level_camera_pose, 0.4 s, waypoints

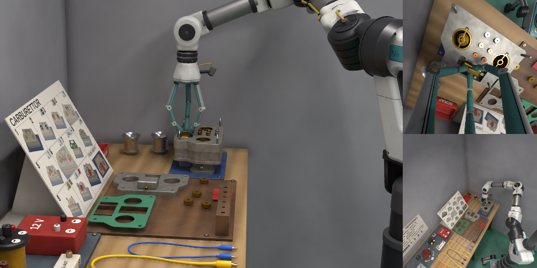R -34 543 1898, 0 100 -1, -9 -1 -100, 12, tips 0 -12 199, 11 6 199, -11 7 199. Base. Camera 644, 1 28 96, 100 -2 0
R491636725500600499491499400012t500500500i500500500m500500500 B500500500

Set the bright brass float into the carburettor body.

R491636725500600499491499400018t500497500i502502500m498501500
